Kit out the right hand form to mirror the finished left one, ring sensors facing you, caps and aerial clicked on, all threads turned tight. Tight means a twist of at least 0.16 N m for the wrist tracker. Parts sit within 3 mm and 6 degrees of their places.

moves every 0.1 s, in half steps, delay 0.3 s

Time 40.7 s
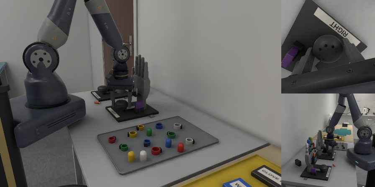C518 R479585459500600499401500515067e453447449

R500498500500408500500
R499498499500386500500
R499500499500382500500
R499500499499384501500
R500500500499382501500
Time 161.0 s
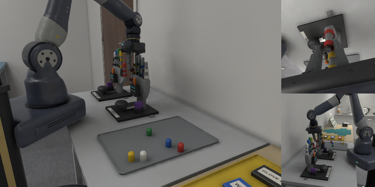C518 R491550489500597475588512546027e441444458

R499518499506500492500
R499510499
hold
hold
R500502500500500500510
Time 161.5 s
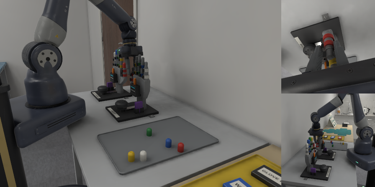C518 R491555488510598481589500546027e438443457

R500502500500500500507
R499502499
hold
R499486499
R500466500
R501440499
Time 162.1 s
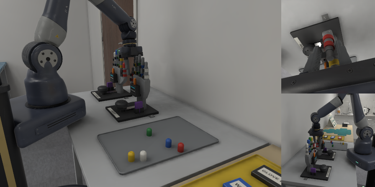C518 R491555489510598481589500546034e438443457

R501414496
R503400486
R507400473
R515418453500500500495
R524442428
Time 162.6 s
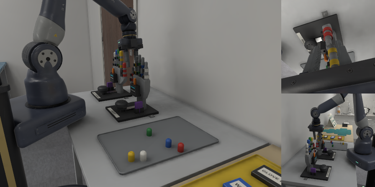C518 R491543488510598481589500546034e433440452

R528472412500504500500
R529500405501512499500
R531522404503520497500
R530534408504530496500
R530542411507538496500
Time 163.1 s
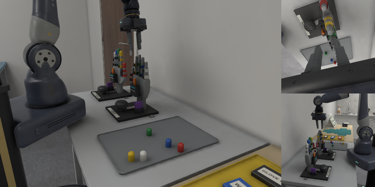C518 R496524473510598481589500545029e425437441

R530550411508544494500
R527552414508546494500
R525554418508550494500
R527558417510554496500
R527560419508556497500
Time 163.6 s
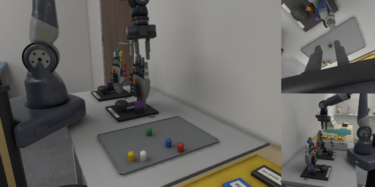C518 R503532451508598484598496521029e428437437

R525562421508558497500
R524562422508556497500
R524562422507554499500
R524564425507554499500
R524564425507552499500
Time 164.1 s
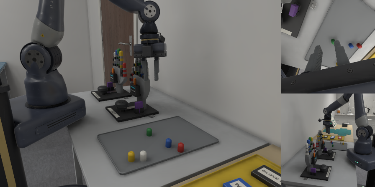C518 R510548429505599490596493471029e442441432

R522564426506550500500
R522566426504546501500
R522566426504540501500
R520558435503532500500
R515544450503522500500
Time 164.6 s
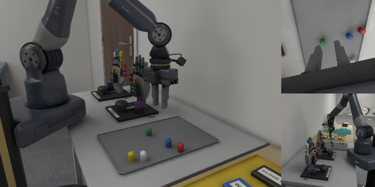C518 R518567406501600497565496424029e459450421

R510530467500514500500
R503516483500506500500
R500504494
hold
hold
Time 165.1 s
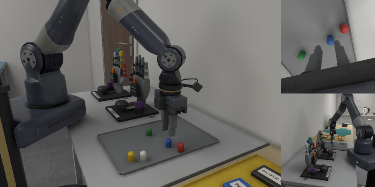C518 R523581390500600500543500410029e470460410

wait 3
R500500503
hold
hold
R499498501
hold
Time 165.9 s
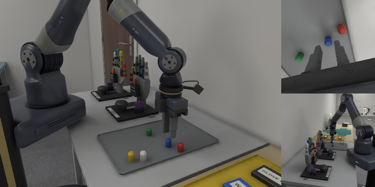C518 R523582390500600500542500409029e471461410

R499502501
R499516501
R499532499
R499542499
R499540501
R499524501
R500508500499500499480
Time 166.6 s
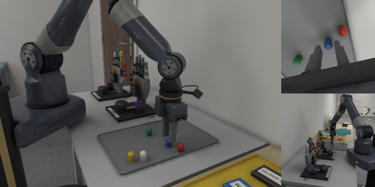C518 R523587389500600500542500409029e472463409

R499502501
hold
hold
hold
hold
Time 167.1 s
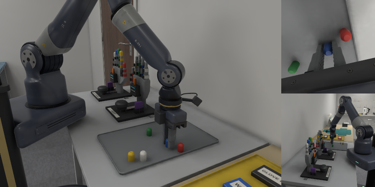C518 R523592390500600499542499409019e475466408

R499496501
R497488508500502500500
R494474520500506500500
R487452544500518500500
R482436567500528500500
R479426578500536500500
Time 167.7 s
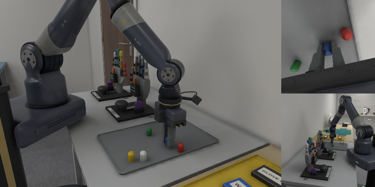C518 R523590391500600499541499409018e475465409

R480422576501542501500
R482420575501548501500
R480420574501552501500
R480420574501554499500
R482420572501556499500
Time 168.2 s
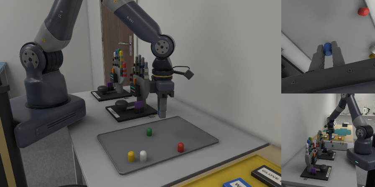C518 R518572409500600499511499401018e464453420

R482420572501556501500
R482422572501556501500
R480422576501556501500
R479426578501554501500
R479430581501552501500
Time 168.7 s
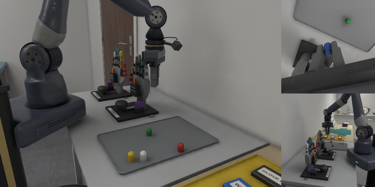C518 R513552426500600499465499406018e447443431

R479436583500550500500
R478444591500544500500
R478458591501538501500
R480482576501528501500
R485500558500520500500
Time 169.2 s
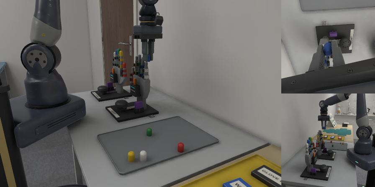C518 R507531450500600499422499438018e433438436

R492506534501510499500
R496504516503504500500
hold
R500500503
R500500500
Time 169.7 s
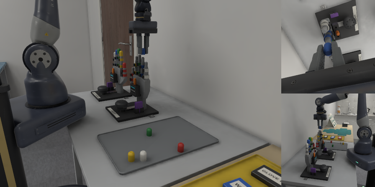C518 R503528466500600499411500454018e430438439

hold
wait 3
R501500499
hold
hold
hold
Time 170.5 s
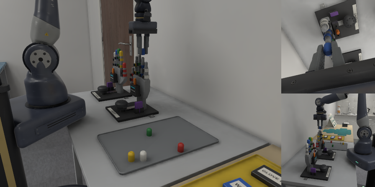C518 R503528467500600500411500454018e431438440

R499508499
R497518500
R499526501
R500530500
R500530500
R499530499
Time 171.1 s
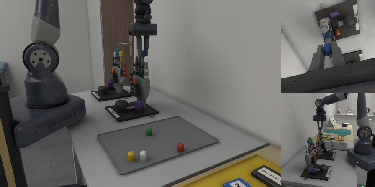C518 R503531467500600500411500454018e431438440

R499526499
R499526499
R499528499
hold
hold
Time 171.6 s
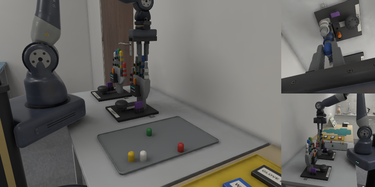C518 R503536467500600500411500454018e434438441

hold
R499510499
R499498499
R499494499
hold
hold
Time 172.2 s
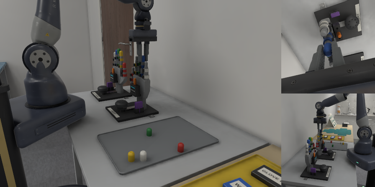C518 R503536467500600500411500454018e433439441

R499496499
R499498499500500500510
R499498499500500500507
hold
R500500500
R500498500
R500478500
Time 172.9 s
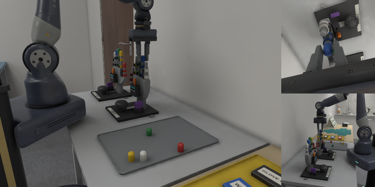C518 R503536467500600500411500454025e433439440

R500452497
R497426483
R496416462500500500504
R493448431
R491488404499498501500
R491524398499484501500
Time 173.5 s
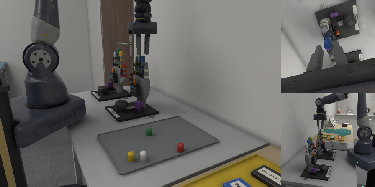C518 R503529466500600500411500454025e429438439

R490544400500466500500
R490554402499450499500
R491560404499438499500
R491562412499432499500
R491562415499428499500
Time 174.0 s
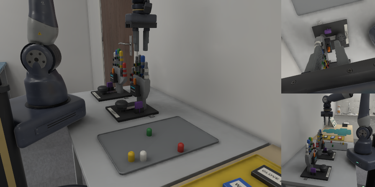C518 R501524442499600501417500443029e423436434

R493560419499428499500
R494564421499428499500
R494566421499428499500
R493568419497428500500
R490572417497430500500
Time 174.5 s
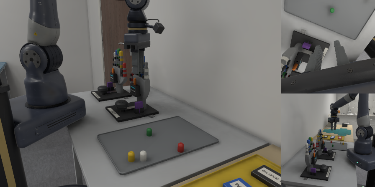C518 R498539420500600500461500408029e428437430

R491572418499440499500
R493574417499456499500
R493576417499470499500
R493574419
R491574421499496501500
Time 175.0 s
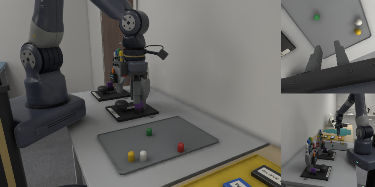C518 R496559396500600501529500404029e441442420

R493560434
R494544455
R499526473
R500510489499500499500
R500502497
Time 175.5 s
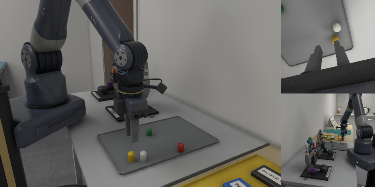C518 R494578375500600501542501409029e454452403

hold
hold
hold
hold
hold
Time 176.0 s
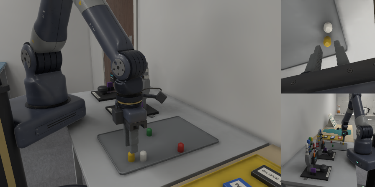C518 R494582371501600500542500409029e456454399

hold
R500498503
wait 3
R499518501
R497536503499500501500
R499542501
R500538503
R500524500
R499510501
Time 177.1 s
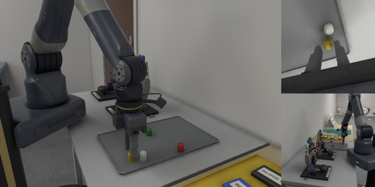C518 R494587372500600500542500409029e458456398

R500502500
hold
hold
R499498501500500500480
hold
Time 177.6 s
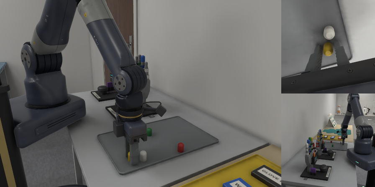C518 R494592372500600500542500409029e461460396

hold
hold
R500498503
R500488511500502500500
R500476523500504500500
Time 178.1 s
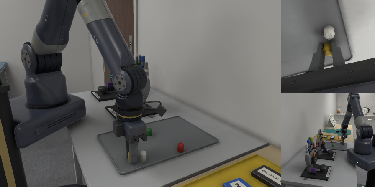C518 R494592372500600500542500409018e461460396

R497460551500512500500
R495446579500520500500
R493436589500528500500
R490432589501532501500
R490430586503534500500
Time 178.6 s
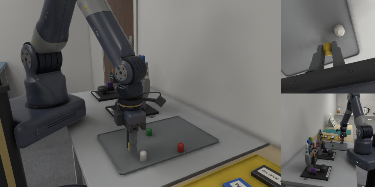C518 R494587377500600500538500407018e459455401

R490432583501536499500
R490432581500538500500
R489432576501538501500
R490436572503538500500
R492436574503538500500
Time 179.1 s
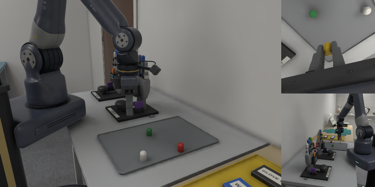C518 R491569401501600499509499400018e445443420

R493438572501538501500
R494440571501538501500
R494440574501538501500
R494442574501538501500
R497444574500538500500
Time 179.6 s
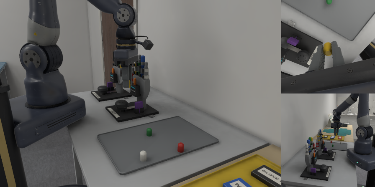C518 R489551421500600499473499404018e427437430

R497444579500538500500
R500446585503538500500
R504448589503538500500
R509454596501538501500
R514464605501536501500
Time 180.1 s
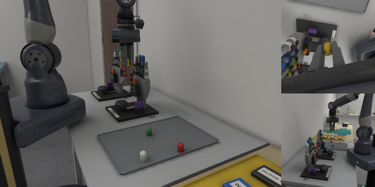C518 R487534443500600499438499422018e415436433

R523484605500532500500
R531500602500528500500
R531514579503522500500
R527522555503514500500
R517518531501508499500
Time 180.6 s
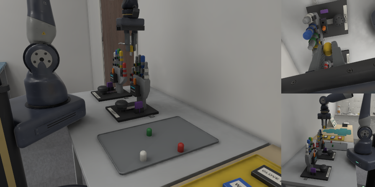C518 R491525469500600499416499446018e419436436

R510510513
R503502503
hold
hold
hold
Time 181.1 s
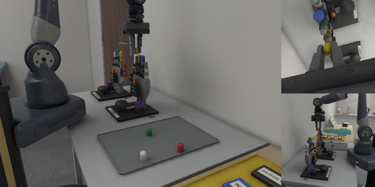C518 R496529480500600500411500454018e429438442

hold
hold
R500500497
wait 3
R501508499
R500518500
R500526500
R500530500
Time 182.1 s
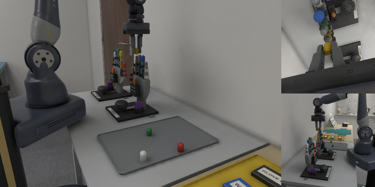C518 R496529480500600500411500454018e429438442

R500530500
R499530499
R499524499
R500526500
R500528500
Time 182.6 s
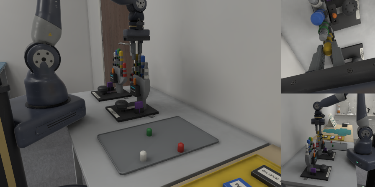C518 R496536480500600500411500454018e431438444

R500528500
hold
hold
hold
R500510500
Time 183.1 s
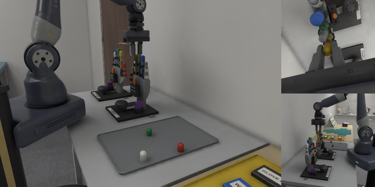C518 R496537480501600500411501454018e432439444

R500498500
R500494500
hold
hold
R500496500
R500500500500500500510
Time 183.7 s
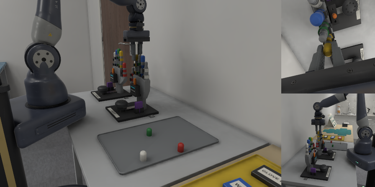C518 R496537480500600500411500454018e432439444

R500500500500500500507
hold
hold
R499496499
R499478499
R500454497
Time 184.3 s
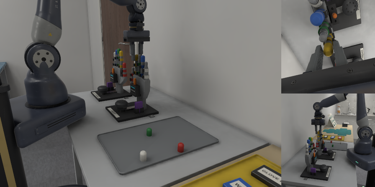C518 R496537480500600500411500454025e432439444

R504428484
R507418465500498500504
R515450433500496500500
R521490411499496501500
R524522400499496501500
